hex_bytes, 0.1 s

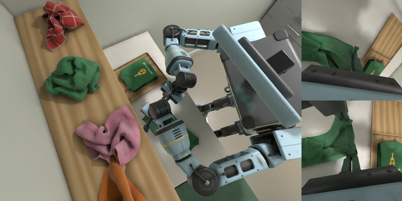R 70 858 314, -43 89 -15, -72 -24 65, 5. L -12 858 222, -25 97 8, -72 -24 65, 6. Base. Camera 1044, 0 94 35, 100 0 0

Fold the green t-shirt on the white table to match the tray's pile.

80679A7F47E08107F4FB47FF79C7F17DE80D7FFF72800800800
